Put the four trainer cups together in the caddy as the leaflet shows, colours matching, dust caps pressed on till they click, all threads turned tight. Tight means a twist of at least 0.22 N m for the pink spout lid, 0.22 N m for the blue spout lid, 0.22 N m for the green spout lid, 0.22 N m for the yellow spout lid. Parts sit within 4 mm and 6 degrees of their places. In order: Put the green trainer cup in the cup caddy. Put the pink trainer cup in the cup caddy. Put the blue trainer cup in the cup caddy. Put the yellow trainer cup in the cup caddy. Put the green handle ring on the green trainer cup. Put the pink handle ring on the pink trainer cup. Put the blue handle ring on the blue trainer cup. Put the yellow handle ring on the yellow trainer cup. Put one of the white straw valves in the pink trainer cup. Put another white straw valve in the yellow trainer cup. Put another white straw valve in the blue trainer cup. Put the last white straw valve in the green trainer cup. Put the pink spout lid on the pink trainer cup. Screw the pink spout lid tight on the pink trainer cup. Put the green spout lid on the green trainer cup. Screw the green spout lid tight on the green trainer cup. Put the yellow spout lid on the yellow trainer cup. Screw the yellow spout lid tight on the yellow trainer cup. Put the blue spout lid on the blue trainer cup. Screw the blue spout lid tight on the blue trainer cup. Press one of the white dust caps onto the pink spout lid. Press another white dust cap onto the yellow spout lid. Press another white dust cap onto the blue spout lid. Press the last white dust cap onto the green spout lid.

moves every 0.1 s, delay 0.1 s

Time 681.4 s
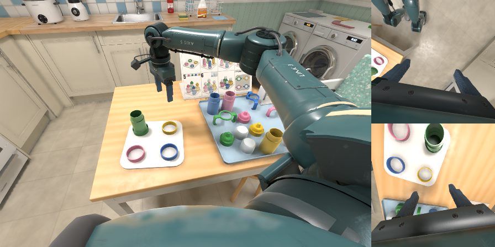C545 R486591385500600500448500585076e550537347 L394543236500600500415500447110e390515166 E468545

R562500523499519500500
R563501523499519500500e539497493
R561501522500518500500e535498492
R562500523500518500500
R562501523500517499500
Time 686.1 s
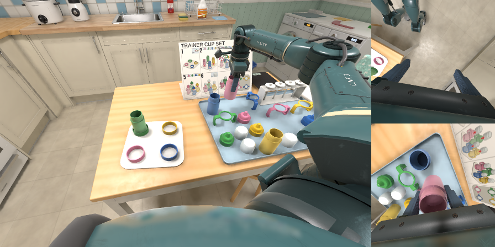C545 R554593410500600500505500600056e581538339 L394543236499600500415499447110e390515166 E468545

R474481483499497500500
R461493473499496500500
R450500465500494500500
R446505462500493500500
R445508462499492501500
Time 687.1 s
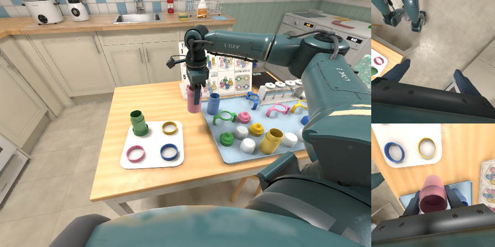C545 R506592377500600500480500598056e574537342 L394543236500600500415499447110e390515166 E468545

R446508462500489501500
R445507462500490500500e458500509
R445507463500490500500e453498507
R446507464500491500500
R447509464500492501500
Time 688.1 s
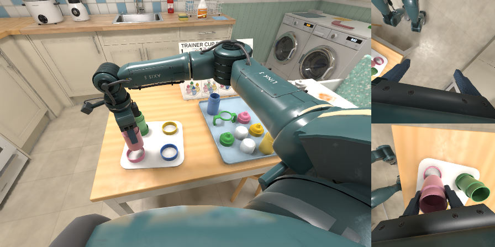C545 R451606339501600500452500588056e526543344 L394544236499600500415499447110e391515166 E468545

R498515499
R500507500
hold
hold
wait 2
R500505501
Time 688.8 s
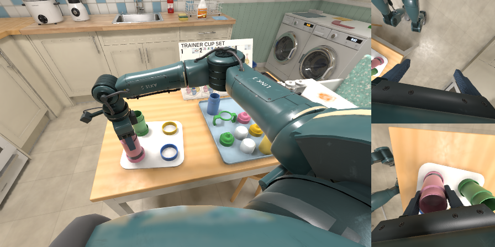C545 R450610339500600500452500588056e525545344 L394543236500600500415500447110e390515166 E468545

R500511501
R500514501
R500515500
R500514500
R500511500
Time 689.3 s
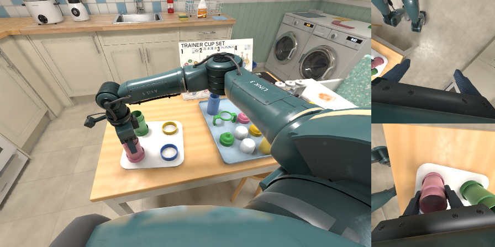C545 R450616339500600500452500588056e524548343 L394543236500600500415500447110e390515166 E468545

R500506500
hold
hold
R500502500500500500520
hold
hold
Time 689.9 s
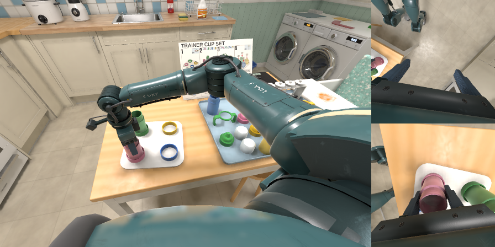C545 R450618339500600500452500588059e524549343 L394543236499600500415500447110e390515166 E468545

hold
hold
hold
R500492500
R500483500
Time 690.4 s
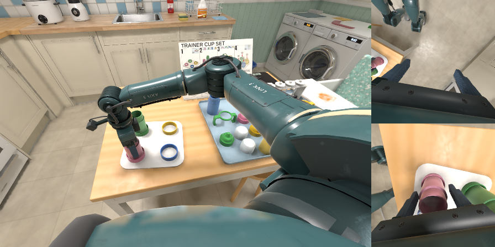C545 R450618339500600500452500588076e524550343 L394543236500600500415500447110e390515166 E468545

R500469500
R502458502
R510454508499501500500
R519457516499504500500e522477505
R532468526500509500500e534482506
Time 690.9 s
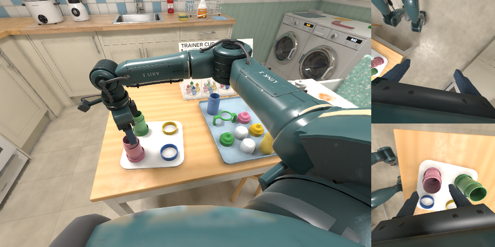C545 R455597343500600500454500589076e530539345 L394544236500600500415500447110e390515166 E468545

R543478534500513500500e543486505
R549489538500517499500e545496504
R550495540500520499500e545499501
R550500539500522500500
R551502540500523500500
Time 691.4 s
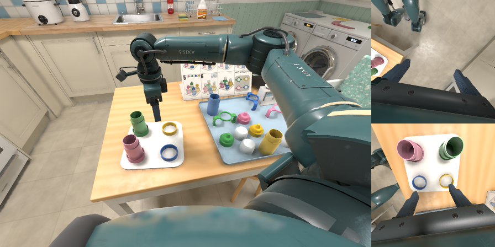C545 R477591360500600500480500598076e549536347 L394544236500600500415500447110e390515166 E468545

R550500541500524500500
R549500539500524499500
R550500540500524499500
R550501540500524499500
R550501540500523500500
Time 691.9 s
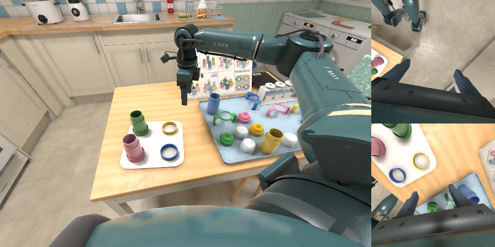C545 R507591384500600499529501596076e570537343 L394543236500600500415500447110e390515166 E468545

R551501540501521500500
R550503540501518500500e511500496
R547508538501515499500e504499498
R538516531501510499500
R528522522501506500500
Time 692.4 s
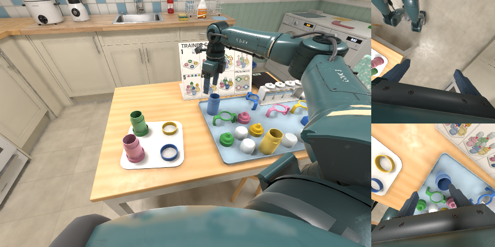C545 R530594402500600500556500583076e575537342 L394543236500600500415500447110e390515166 E468545

R514522512
R505518504
R499509500
hold
R500501500
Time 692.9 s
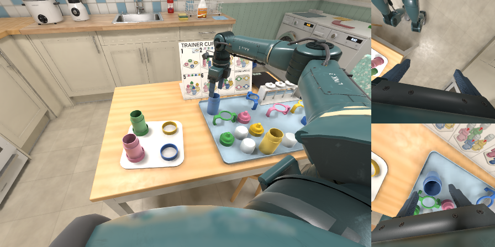C545 R535602407499600500559500581076e574541342 L394543236500600500415500447110e390515166 E468545

hold
hold
hold
R499507499
R499516499
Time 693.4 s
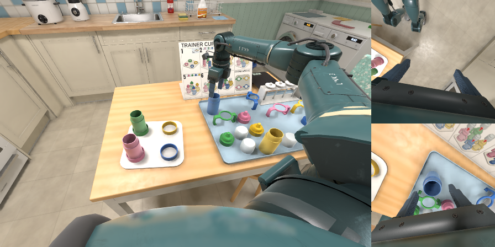C545 R536602407499600500559500581076e574541342 L394543236500600500415500447110e390515166 E468545

R500528499499500499500
R500536500
R500532500500500500500
R500521500
R500510500
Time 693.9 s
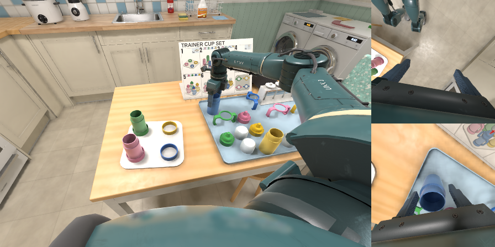C545 R536617406500600500559500581076e572547342 L394543236500600500415500447110e390515166 E468545

hold
hold
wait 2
R500500500500500500460
R500500500500500500460
R500500500500500500460
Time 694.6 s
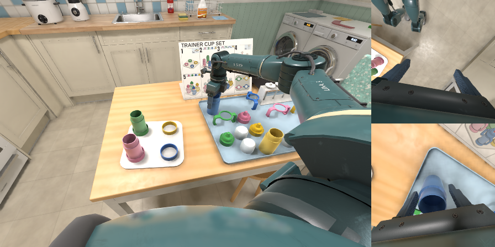C545 R535619406500600500559500581067e572548343 L394543236500600500415500447110e390515166 E468545

R500500500500500500460
R500500500500500500490
R500500500500500500490
R500496500500500500490
R500489500
R496479495500499500500
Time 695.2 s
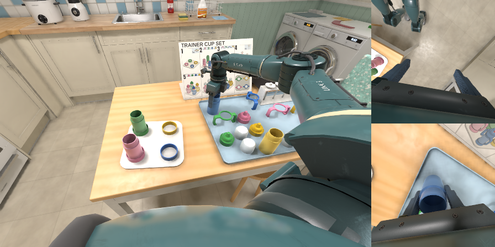C545 R535618406500600500559500581056e572547342 L394543236500600500415500447110e390515166 E468545

R490469487500498500500
R481468475500496500500
R470475461499493500500
R462485452499489500500
R459491449499486500500
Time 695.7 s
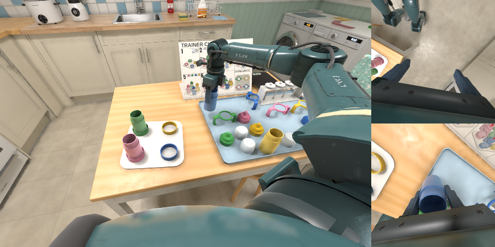C545 R525604394500600501552499585056e578542340 L394543236500600500415500447110e390515166 E468545

R458495447499484500500e498495500
R458496447499483500500e491495504
R458496447499483500500e485496506
R459497448499483500500
R459499448499484500500
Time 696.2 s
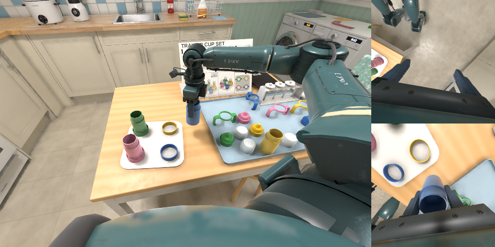C545 R503601366501600501524499597056e573540342 L394544236500600500415499447110e390515166 E468545

R459501448499486500500
R464507454499490500500
R471515463499493501500
R481520475499496501500e480506504
R491519489
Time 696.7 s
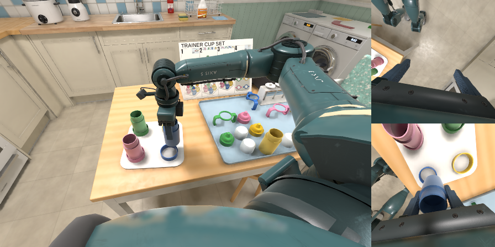C545 R486604344501600500505500600056e561542346 L394543236500600500415500447110e390515166 E468545

R497513497
R500507500
hold
hold
hold
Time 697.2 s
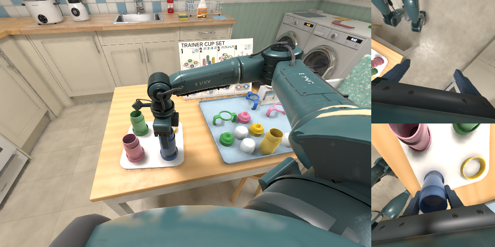C545 R484610341500600500504500600056e558543346 L394543236500600500415500447110e390515166 E468545

hold
R500505502
R500511503
R500515502
R499515501
R499513500
R500511500
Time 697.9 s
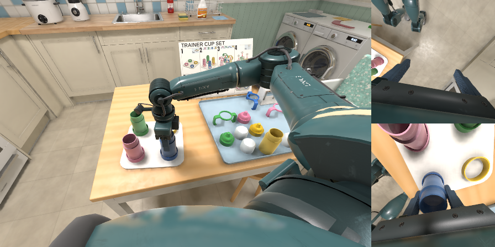C545 R483616342500600500504500600056e557546346 L394543236500600500415500447110e390515166 E468545

R500507500
R500502500
hold
hold
R500502500500500500520
hold
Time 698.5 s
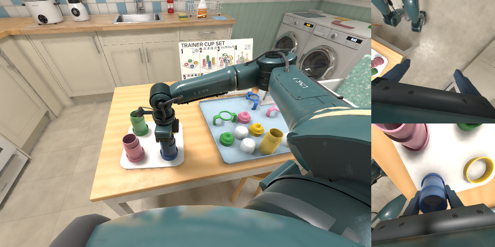C545 R483618342500600500504500600056e557547346 L394543236500600500415500447110e390515166 E468545

hold
hold
hold
hold
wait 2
R500492500
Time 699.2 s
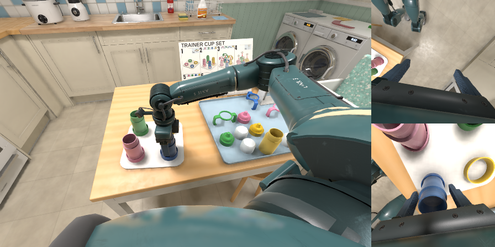C545 R483618342500600500504500600076e557547346 L394543236500600500415500447110e390515166 E468545

R500482500
R500467501
R503456501
R515452501500502500500
R529457501500506500500
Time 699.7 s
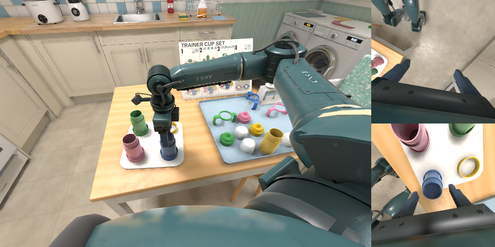C545 R486600342500600500505500600076e561540346 L394543236500600500415500447110e391515166 E468545

R546469502500511500500e545487487
R558481502499517499500e558491479
R564491503499522500500
R566498502499524500500
R566500503500526499500
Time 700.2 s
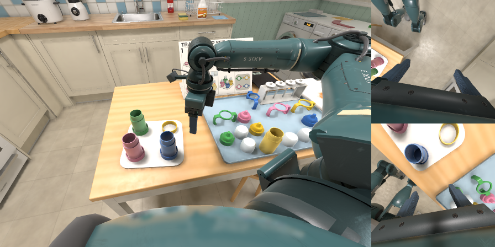C545 R516590344499600500536500593076e591537333 L394542236500600500415500447110e391514166 E468545

R568501503500529499500
R567501503500529499500
R566501503500528499500
R567501504499528499500
R567502504499526500500
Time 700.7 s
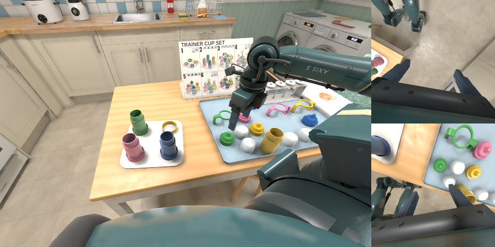C545 R548590345500600500575500567076e612542311 L394542236500600500415500447110e391514166 E468545

R567504503500523499500
R564508503500520499500
R552516503500514499500
R539522503500508499500e505505476
R521523502e502505488
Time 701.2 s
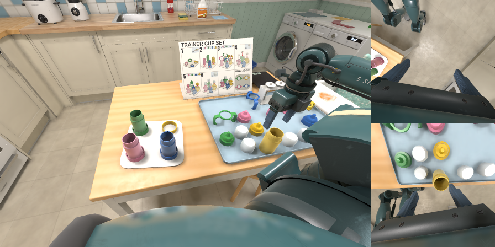C545 R580595347500600500593500536076e622544286 L394543236500600500415500447110e391514166 E468545

R507518501e501499496
R501511500e500499500
hold
R499500500
hold
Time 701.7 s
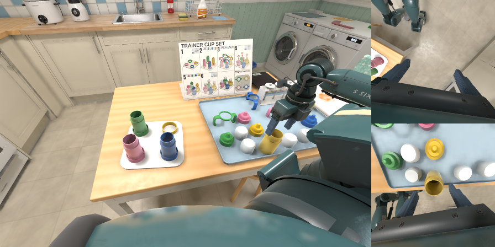C545 R584603347500600500594500535076e623547283 L394544236499600500415500447110e390515166 E468545

hold
hold
R501507501
R502516502
R502528501
R501535500
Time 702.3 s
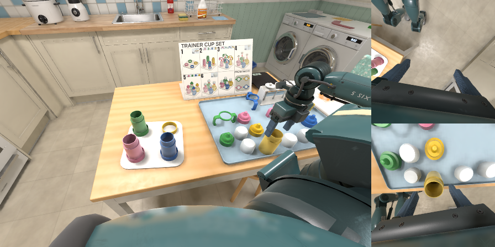C545 R584606347500600500594500535076e623546283 L394544236500600500415500447110e390515166 E468545

R500531499
R500520500501501501500
R500510500e500503499
R500503500500500500500
R500500500
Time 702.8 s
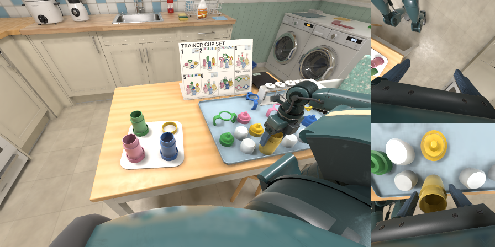C545 R584619347500600500594500534076e623546285 L394543236500600500415500447110e390515166 E468545

hold
hold
R500500500500500500460
R500500500500500500460
R500500500500500500460
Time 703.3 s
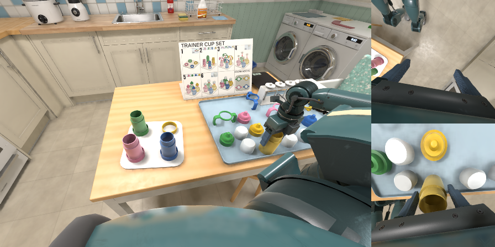C545 R584619347500600500594500535066e623546285 L394543236500600500415500447110e390515166 E468545

R500500500500500500460
R500500500500500500490
R500500500500500500490
R500496500500500500490
R500489500
R496476501
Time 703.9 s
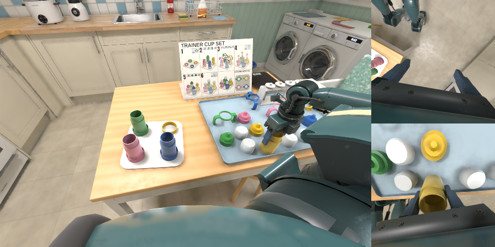C545 R584617347500600500594500535056e623546285 L394543236500600500415500447110e390515166 E468545

R490462503
R478457506500498500500e497501513
R461460511500496500500e492501531
R447470514500495500500
R441482516499494499500
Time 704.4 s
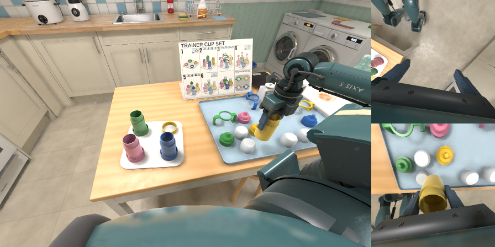C545 R572598351500600501592500538056e621545291 L394543236499600500415499447110e390515166 E468545

R437490516499492500500
R437496517500491500500
R436498517501491500500
R436498517501490500500
R437498517500490501500e452490544
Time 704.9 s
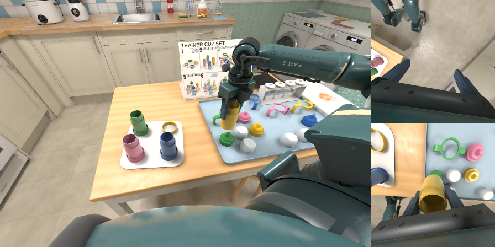C545 R538594360501600500586499552056e605541320 L394543236499600500415499447110e390515166 E468545

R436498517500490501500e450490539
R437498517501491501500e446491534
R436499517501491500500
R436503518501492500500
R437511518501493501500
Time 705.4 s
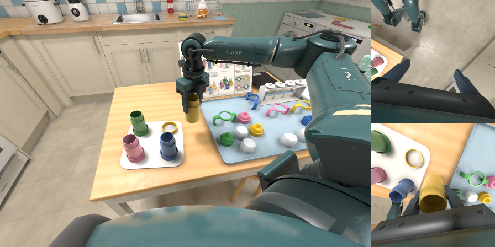C545 R503594368501600500575500566056e577536341 L394544236499600500415499447110e390515166 E468545

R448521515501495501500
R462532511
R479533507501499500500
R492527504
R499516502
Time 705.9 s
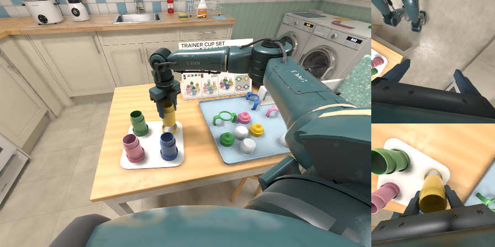C545 R481608374501600500571500571056e551543347 L394544236499600500415499447110e390515166 E468545

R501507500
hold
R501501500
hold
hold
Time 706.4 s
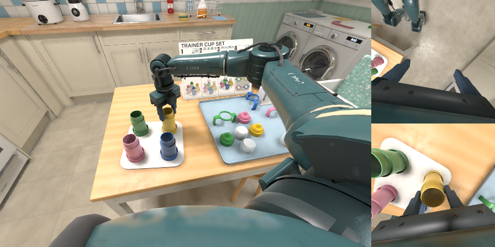C545 R482610374500600500571500571055e551543347 L394544236500600500415500447110e390515166 E468545

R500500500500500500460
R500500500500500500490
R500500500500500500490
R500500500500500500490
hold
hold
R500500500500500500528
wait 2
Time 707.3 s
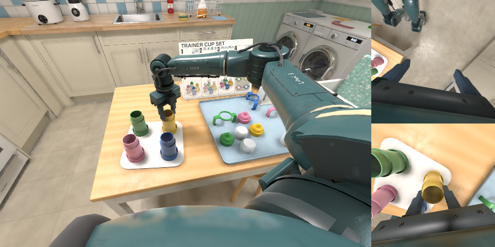C545 R482610374500600500571500571055e551544347 L394544236500600500415500447110e390515166 E468545

hold
hold
hold
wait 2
R500492500500500500504
R501484501
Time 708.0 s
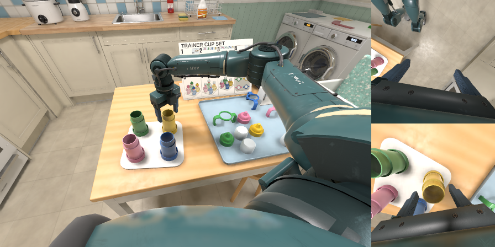C545 R482610374500600500571500571076e551544347 L394544236500600500415500447110e390515166 E468545

R507475502500498500500
R517473503499496500500
R535480506499489501500
R552492509500480500500e544494492
R562501512500473500500e549497488
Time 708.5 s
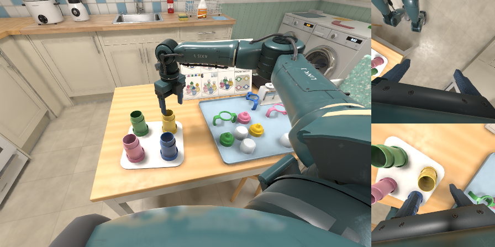C545 R490599375500600500565500576080e559539346 L394544236500600500415500447110e390515166 E468545

R564506512499468500500
R565509512499465500500
R564509512500465500500
R565510512500468500500
R564513512500472500500
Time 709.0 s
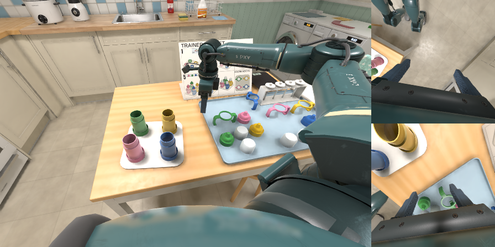C545 R523602382500600500513500599080e584540337 L394543236500600500415500447110e390515166 E468545

R551521510500480500500
R538528507500488500500
R520526504500494500500
R507519501
R500510500
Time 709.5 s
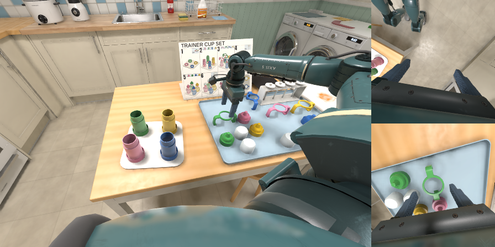C545 R548613387499600500481500598080e595543330 L394543236500600500415500447110e390515166 E468545

R500504500
hold
hold
hold
R499507500
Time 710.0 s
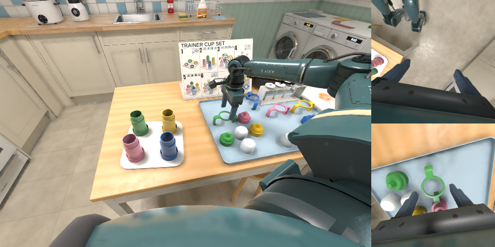C545 R548616387500600500480500598080e595544330 L394543236500600500415500447110e390515166 E468545

R498514500500499500500
R498518500
R499516500
R500510500
hold
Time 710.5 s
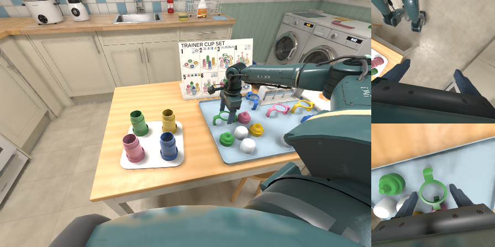C545 R547623387500600500479500598080e593546331 L394543236500600500415500447110e390515166 E468545

hold
R500500499
hold
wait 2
R500500500500500500460
R500500500500500500460
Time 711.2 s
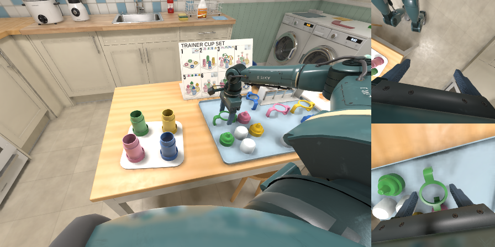C545 R547623386500600500480500598080e593546331 L394543236500600500415500447110e390515166 E468545

R500500500500500500460
R500500500500500500460
R500500500500500499490
R500500500500500500490
R500497500500500500490
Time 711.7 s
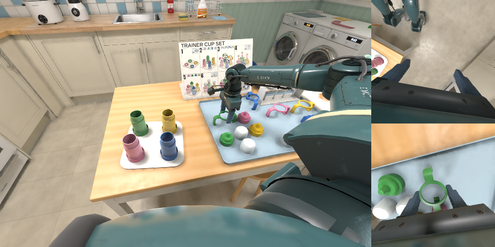C545 R547623386500600500480500598063e593546331 L394543236500600500415500447110e390515166 E468545

R500490500
R497477501
R491464501e500489501
R480458501e494488506
R465458502e482488512
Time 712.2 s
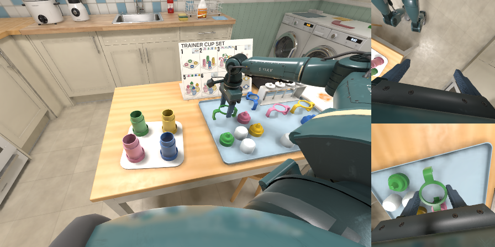C545 R545612387500600500480500598063e594544331 L394544236499600500415499447110e390515166 E468545

R452464503500501500500
R444471504500502500500
R441481503500503499500
R439486502500503500500
R437488500500503500500
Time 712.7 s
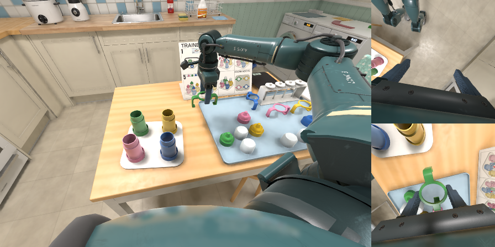C545 R514595388500600500483500599063e573538342 L394543236499600500415499447110e390515166 E468545

R438489496500503500500
R437488493501503500500
R439488490501503500500e451491505
R440489486501503500500
R440489482500503501500
